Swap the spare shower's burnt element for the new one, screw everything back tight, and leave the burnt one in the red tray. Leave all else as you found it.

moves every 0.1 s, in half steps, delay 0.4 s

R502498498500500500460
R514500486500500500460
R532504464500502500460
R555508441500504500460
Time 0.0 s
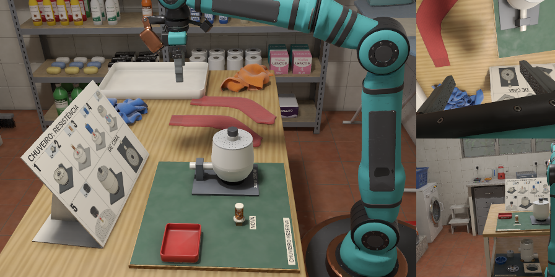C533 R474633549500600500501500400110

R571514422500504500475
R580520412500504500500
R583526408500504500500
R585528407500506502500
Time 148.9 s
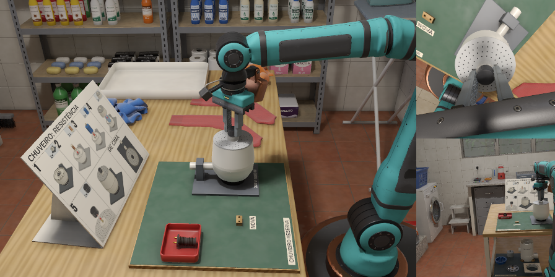C533 R510662510500600500429500571027

R501498499500500500500
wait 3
R501498499500498500510
hold
hold
R503498500500488500500
R503498500500472500500
R503498500500438500500
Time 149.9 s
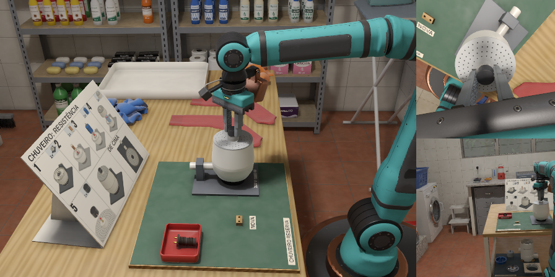C533 R510662510500600500430500571035

R501498499501402501500
R502498499500372503500
R502498499500358500500
R503496501500352500500
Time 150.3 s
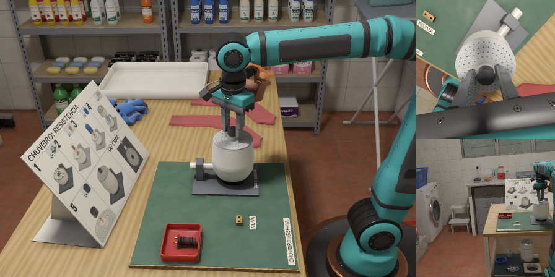C533 R510662510501600500426500567037

R502498502500350500500
R502498500500350502500
R502498501499350502500
R503498499500350500500
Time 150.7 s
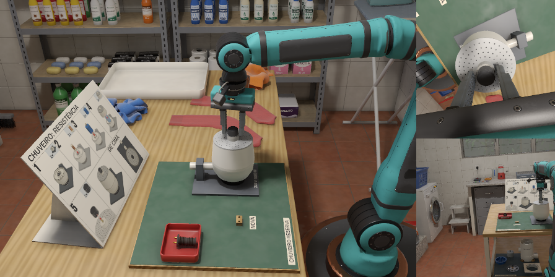C533 R510662510500600500401500513037

R503498500500350500500
R502498499500350500500
R502498499500350500500
R502498500500350500500
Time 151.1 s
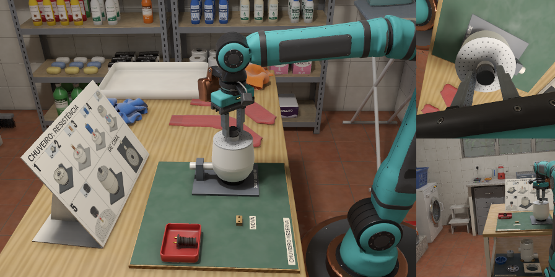C533 R510662510500600500424500435037

R502498502500350500500
R502498502500350500500
R502498501498350499500
R502498501498350499500
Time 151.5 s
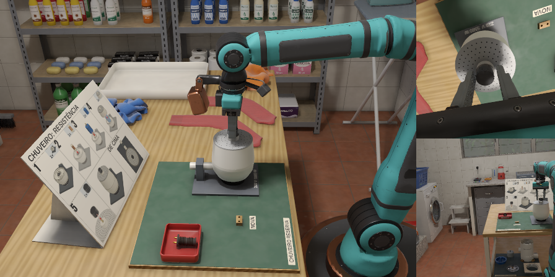C533 R510662510500600500497500400037

R501498499500350500500
R502498499500350500500
R502498499500350500500
R502498500500350500500
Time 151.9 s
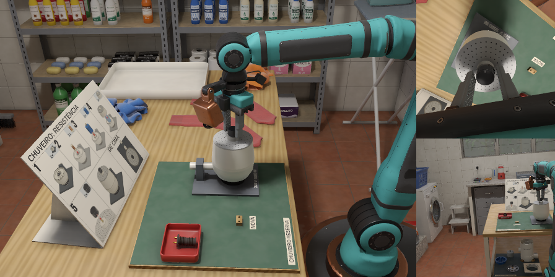C533 R510662510500600501572500431037

R502498500500350500500
R502498501500350500500
R502496501500350500500
R502498501500380500500
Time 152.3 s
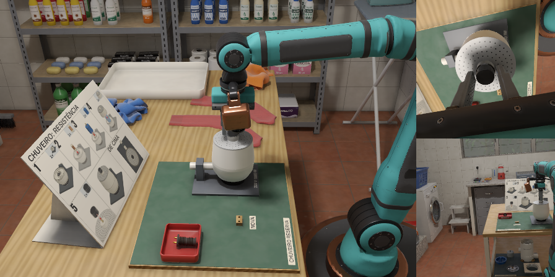C533 R510662510500600500600500508037

R502498499500424500500
R502498499
R502498499502490499463
hold
